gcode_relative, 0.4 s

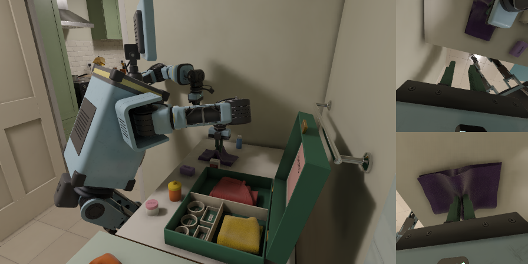R 488 -159 855, 0 1 -100, 56 -83 -1, 9. L 453 3 1024, 0 0 -100, -82 -58 0, 31. Base. Camera -239 -1013 1389, 53 77 -36, 82 -57 0

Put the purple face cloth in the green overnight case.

T1 G91 G1 X4.1 Y-7.3 Z41.5 A0.0 B0.0 C0.0 S4.4
